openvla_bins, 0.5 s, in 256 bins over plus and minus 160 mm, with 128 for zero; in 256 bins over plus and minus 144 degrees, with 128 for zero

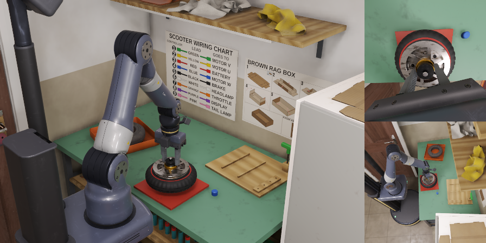R -43 146 1767, 1 89 45, 87 22 -45, 46. Base. Camera 1060, -1 -89 -45

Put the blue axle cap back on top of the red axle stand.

129 115 121 128 128 128 125 128 128 128
